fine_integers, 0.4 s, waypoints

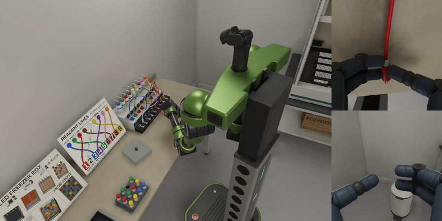R 329 -639 930, 53 -84 -6, -84 -54 8, 22, tips 0 -20 130, 12 19 131, -12 19 131. L 480 -122 820, -13 2 -99, -9 -100 -1, 3, tips 0 9 125, 12 -11 130, -12 -12 132. Base. Camera -358 844 2121, 53 -53 -67, -75 -66 -7
32867,-63869,92996,16867,-8448,15131,2197,0,-2004,12970,1151,1928,13082,-1151,1877,13061,47973,-12240,82010,-31128,1407,1974,345,0,933,12478,1152,-1078,12990,-1152,-1168,13177,0,0,0

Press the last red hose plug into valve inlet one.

32883,-63874,92965,16872,-8448,15128,2238,0,-1997,12977,1151,1917,13090,-1152,1916,13075,47975,-12214,83835,-31116,1408,2005,0,0,-566,11381,1151,501,12004,-1152,731,11876,-3,9,0
